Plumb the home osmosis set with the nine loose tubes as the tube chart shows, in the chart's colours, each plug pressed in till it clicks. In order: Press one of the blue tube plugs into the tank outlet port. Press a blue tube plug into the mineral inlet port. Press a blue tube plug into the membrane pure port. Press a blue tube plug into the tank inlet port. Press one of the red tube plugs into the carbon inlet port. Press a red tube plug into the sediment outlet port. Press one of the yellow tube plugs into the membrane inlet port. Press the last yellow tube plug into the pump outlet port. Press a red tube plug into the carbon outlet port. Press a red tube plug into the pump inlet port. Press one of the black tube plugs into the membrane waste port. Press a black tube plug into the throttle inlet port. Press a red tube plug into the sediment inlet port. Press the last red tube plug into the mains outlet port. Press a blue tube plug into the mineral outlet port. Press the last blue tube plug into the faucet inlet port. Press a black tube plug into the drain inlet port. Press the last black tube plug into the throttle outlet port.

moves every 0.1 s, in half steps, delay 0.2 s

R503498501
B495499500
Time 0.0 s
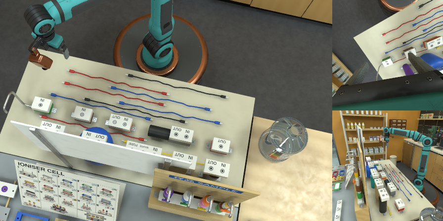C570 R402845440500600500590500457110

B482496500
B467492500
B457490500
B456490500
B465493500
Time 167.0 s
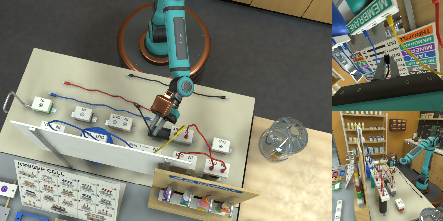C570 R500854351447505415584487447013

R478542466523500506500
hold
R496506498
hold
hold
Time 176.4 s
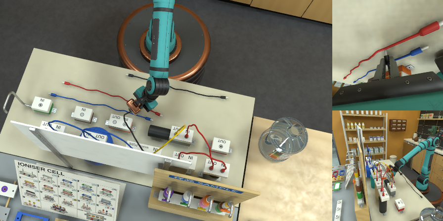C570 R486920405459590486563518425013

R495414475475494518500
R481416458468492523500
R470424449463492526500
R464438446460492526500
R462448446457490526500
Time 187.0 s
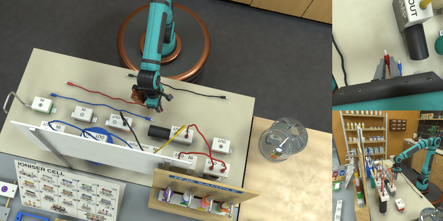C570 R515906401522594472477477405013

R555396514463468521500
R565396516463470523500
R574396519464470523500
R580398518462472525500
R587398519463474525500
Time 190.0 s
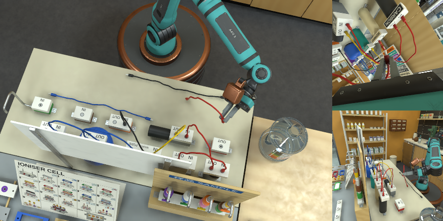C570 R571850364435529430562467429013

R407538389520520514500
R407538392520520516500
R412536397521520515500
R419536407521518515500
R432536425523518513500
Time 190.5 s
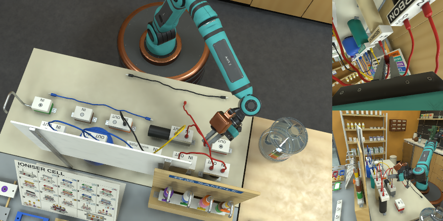C570 R553858342423531444554484417013

R446536443523516512500
R467524465517512510500
R482512483
R493502496
hold
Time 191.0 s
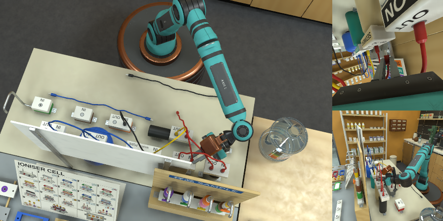C570 R543865330416532456546500411013

hold
hold
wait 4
R498506504502502501500
R498516504
R496522503
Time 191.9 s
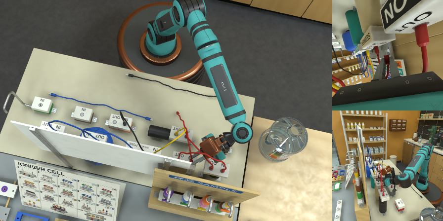C570 R543865330416531456546500411013

R496524503
R498524504
R499524502
R499524502
R499524502
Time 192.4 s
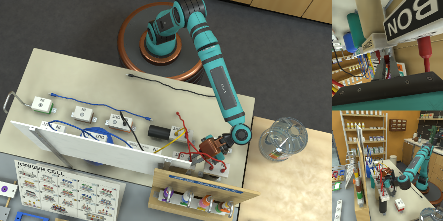C570 R543870330415531457545501411013

R499526502
R499526502
hold
hold
hold
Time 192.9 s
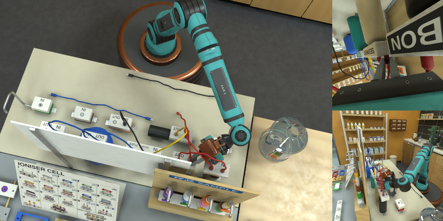C570 R543873330415530457545500411013

R499508502
R499502502
R499500502
hold
hold
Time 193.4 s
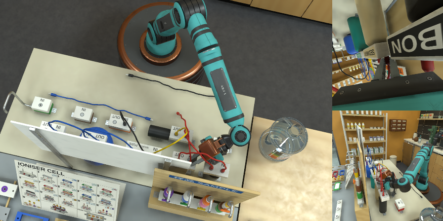C570 R543873330415530457545501411013

R499496502501500498509
R501492503500500500514
R501490503
R500490504500500500500
hold
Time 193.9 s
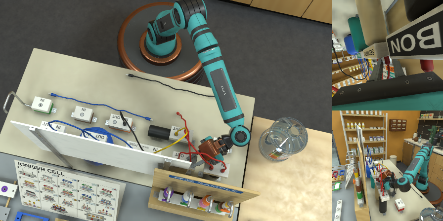C570 R543873330415531457545501411027

hold
hold
R516486513
R533474523
R555460541
R568452557
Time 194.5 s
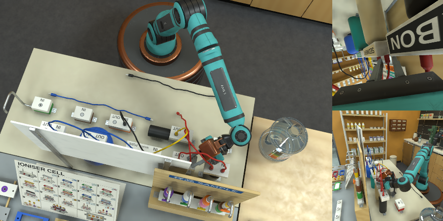C570 R544872331415531457545501411027

R576448576
R574452593501500498500
R557470612510496494500
R534494623519492489500
R503520625529488483500
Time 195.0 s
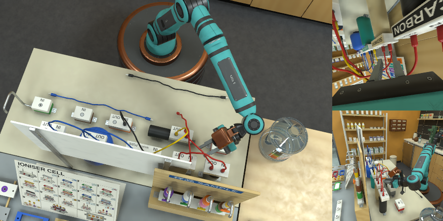C570 R556864341415531457545501411027

R478542622533486481500
R462558616538486480500
R456568611540486479500
R459572607542486482500
R465574604543488483500
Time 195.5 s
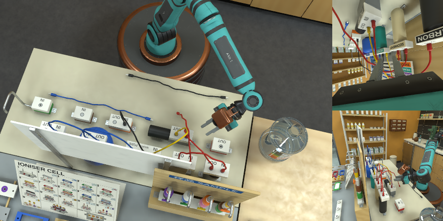C570 R557868365422546458553512416027

R477576602545490488500
R489580602546492492500
R507584600545498498500
R523586600540504505500
R536584590534514513500
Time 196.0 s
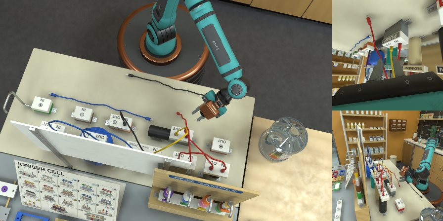C570 R551885387431565470562532428027

R539578577525520520500
R521570552517522520500
R502562533510518516500
R491542516
R491522506502508504500
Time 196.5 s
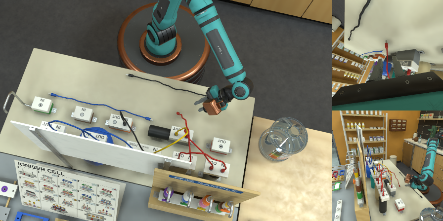C570 R557900401424564488553550431027

hold
hold
hold
hold
hold
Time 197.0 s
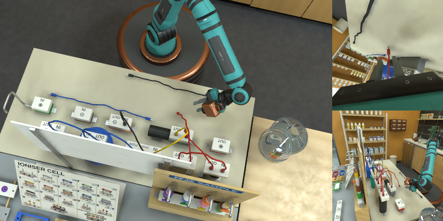C570 R556906403421561494546553429027

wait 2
R479514503492492497494
R456532502486486493500
R435548505479478488500
R426554505476476488500
R430548498480478490500
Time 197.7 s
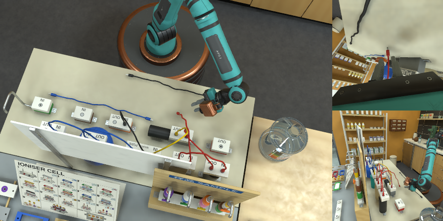C570 R550910403423562486552548429021

R436538488485482493500
R447524480491488495500
R454516477
R468508479
R477504487
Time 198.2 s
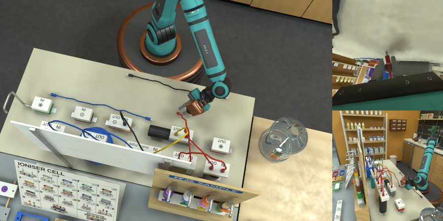C570 R539917401428564472561539431021

hold
hold
R497498500
R499498501500500500479
hold
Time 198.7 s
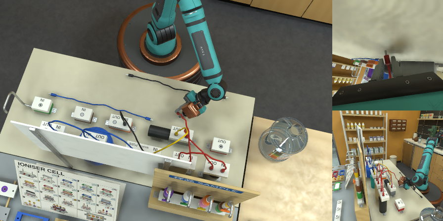C570 R535918398429564471562538432021

hold
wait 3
R519482506499498499500
R538466505496496496500
R563450484488492492500
R579442456483486489500
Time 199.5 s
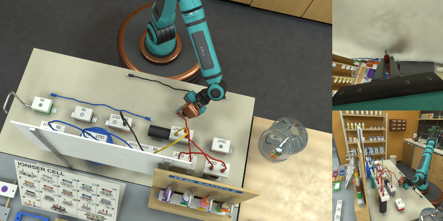C570 R536918398429564471562538432012

R590440425477478487500
R597442405473472485500
R600444396469470483500
R602446393467468484500
R605450392467466486500
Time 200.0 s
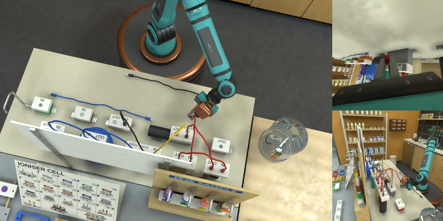C570 R551908389437564457571527435012

R606452393467464488500
R605458399470466490500
R598466406474468493500
R585486423478472495500
R564504442484476495500
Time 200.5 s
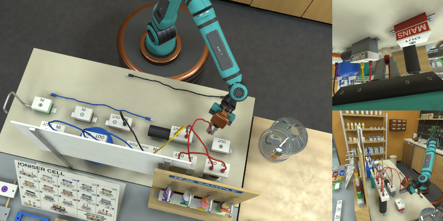C570 R573898366456557430587506450012

R541510466489484496500
hold
hold
hold
hold
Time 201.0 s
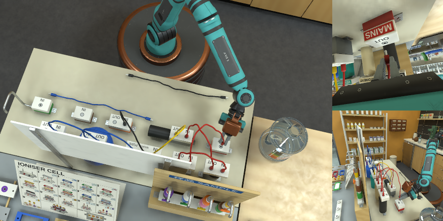C570 R584899356467551421592500461012

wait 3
R498508501
R497518499
R497524499
R498524501
R497524503
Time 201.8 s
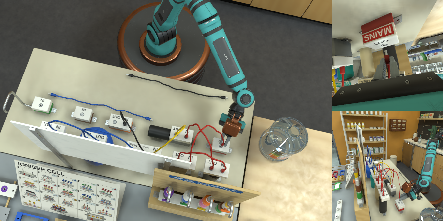C570 R584901356467551421592500461012

R497524503
R499524503
R498524501
R498526501
R498524501
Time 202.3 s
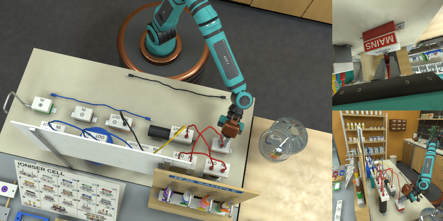C570 R584905356467551420592499461012

R498524501
hold
hold
hold
R498506501
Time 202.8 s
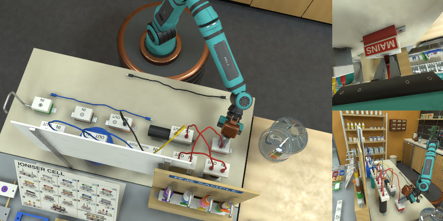C570 R584907356467549420592499461013

R498500501
hold
hold
R498498501500500500500
hold
hold
